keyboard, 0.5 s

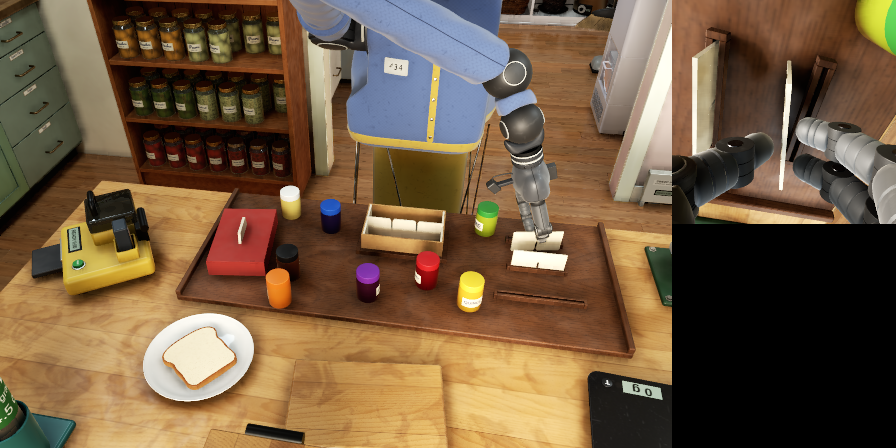R 405 779 950, 29 96 -1, 1 0 100, 15, tips 0 -20 176, 15 18 178, -15 18 178. Base. Camera 1714, -2 62 78, 100 3 0

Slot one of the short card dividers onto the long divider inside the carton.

> f5 w1
